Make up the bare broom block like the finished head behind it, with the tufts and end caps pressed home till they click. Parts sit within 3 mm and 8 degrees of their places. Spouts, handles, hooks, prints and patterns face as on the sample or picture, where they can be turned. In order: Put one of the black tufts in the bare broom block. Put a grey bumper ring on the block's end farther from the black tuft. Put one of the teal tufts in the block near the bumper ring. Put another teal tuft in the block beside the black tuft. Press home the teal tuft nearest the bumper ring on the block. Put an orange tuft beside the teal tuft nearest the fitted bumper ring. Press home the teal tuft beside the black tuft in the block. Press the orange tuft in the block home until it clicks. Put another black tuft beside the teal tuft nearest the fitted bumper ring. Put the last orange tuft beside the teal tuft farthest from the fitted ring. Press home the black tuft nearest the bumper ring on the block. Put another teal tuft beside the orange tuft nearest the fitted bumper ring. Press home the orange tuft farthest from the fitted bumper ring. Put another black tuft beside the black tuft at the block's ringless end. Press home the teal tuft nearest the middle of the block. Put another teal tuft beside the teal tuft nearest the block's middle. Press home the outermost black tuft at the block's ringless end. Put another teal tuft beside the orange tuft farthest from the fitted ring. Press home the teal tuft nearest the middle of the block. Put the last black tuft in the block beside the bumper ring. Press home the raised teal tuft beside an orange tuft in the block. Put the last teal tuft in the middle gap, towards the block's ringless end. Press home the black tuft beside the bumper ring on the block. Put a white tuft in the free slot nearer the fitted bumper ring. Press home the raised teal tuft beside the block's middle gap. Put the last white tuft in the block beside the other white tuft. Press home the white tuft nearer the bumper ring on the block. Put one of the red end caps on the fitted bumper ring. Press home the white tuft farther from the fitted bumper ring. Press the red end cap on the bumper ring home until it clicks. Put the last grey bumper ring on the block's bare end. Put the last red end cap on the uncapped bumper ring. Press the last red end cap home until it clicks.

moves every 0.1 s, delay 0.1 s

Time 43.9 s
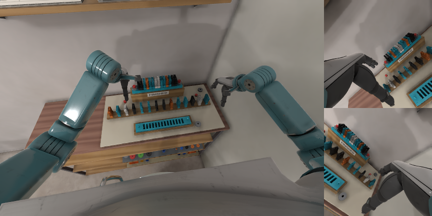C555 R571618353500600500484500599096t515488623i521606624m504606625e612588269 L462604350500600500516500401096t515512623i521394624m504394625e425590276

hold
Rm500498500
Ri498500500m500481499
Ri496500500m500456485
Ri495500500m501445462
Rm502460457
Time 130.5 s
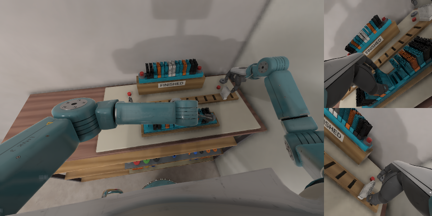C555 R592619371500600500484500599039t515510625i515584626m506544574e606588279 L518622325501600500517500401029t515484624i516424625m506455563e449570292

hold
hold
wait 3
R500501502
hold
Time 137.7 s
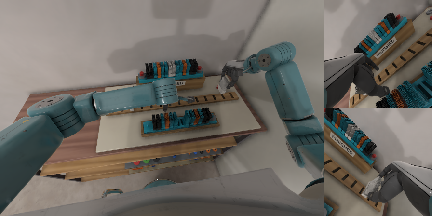C555 R574602359500600501484499599029t515516624i515576625m506545563e606587278 L502614339500600502516502401039t515490624i515416625m506456574e437568292

R455500470 L463500510499500500500e468496495
R456500470 L463500510e469496493
R456500470 L463501510e470496493
R456500470t500516497 L463501510
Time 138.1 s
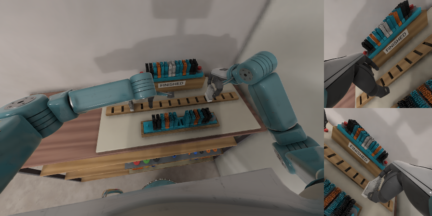C555 R555602346500600501484499599029t515517624i515576625m506545563e601593276 L486614343500600501516501401039t515490624i515416625m506456574e423567290

R456500470 L463500510
R456501470 L464502510
R458502472 L466505509499501500500
R467507478 L471507508
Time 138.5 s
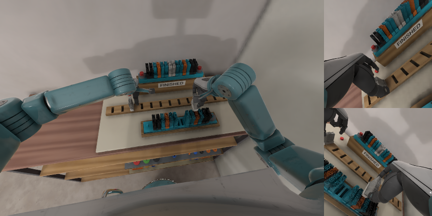C555 R536602332500600501484499599029t515516624i515576625m506545563e590598277 L470614347500600501516501401039t515490624i515416625m506456574e411565286

R477513484 L477507507
R488521491 L485508504
R496527497 L491508502
R500530500 L497506501e498499499
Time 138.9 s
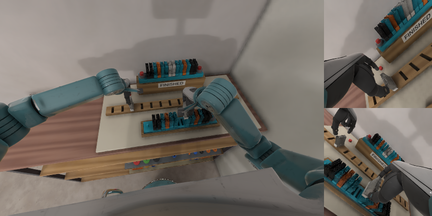C555 R528609327500600500484500599029t515516624i515576625m506545563e584602274 L461618349500600500516500401039t515490624i515416625m506456574e405565282

R501529501 L499503501
R501525500
R500520500 L500501500
R500514500
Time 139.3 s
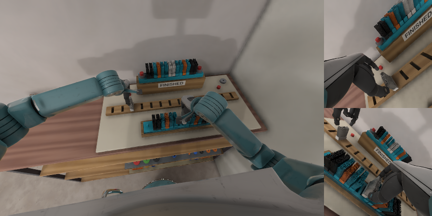C555 R528621327500600500484500599029t515517624i515576625m506545563e587604267 L461619350500600500516500401039t515490624i515416625m506456574e405565282

R500510500 L499501500
R500505500
hold
hold
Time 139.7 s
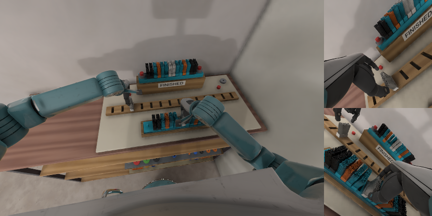C555 R528624327500600500484500599029t515516624i515576625m506545563e588604265 L461619350500600500516500401039t515490624i515416625m506456574e405565282

R500501500t500512498i501489498 L500506500
Rt500504500i500496500 L500512500t500497500i500503500
Rt500499500i500501500 L500515500t500491500i500508500
R500499500t500499500i500501500 L501514500t500498500i500501500
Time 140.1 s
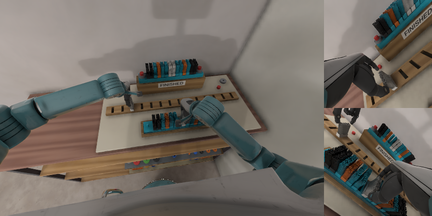C555 R528624327500600500484500599030t514516624i515577625m506545563e588604265 L460622350500600500516500401037t515489624i515418625m506456574e405566282

Rt500498500i500502500 L501512500t500493500i500506500m500500499
R500497500t500498500i500502500 L500510500t501488499i501511499m500500497
R500490500t500495500i500505500m500500502 L500507500t501484498i502516498
R500484501i500505500m500499506 L500505499i501514498m500500497
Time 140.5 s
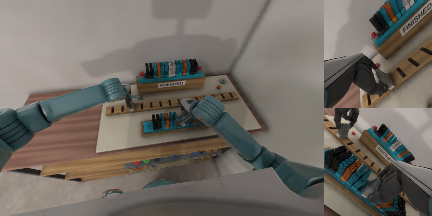C555 R528623327500600500484500599034t514513624i515579625m506545563e588604265 L461627350500600500516500401029t515483624i515423625m506456572e406569281

R499483508m500498507 Lt501484497i501516497m500500497
R498486515t501499500m500499507 Lm500500497
R496493522m500500506 L500503500m500500497
R495500526 L500500500m500500497
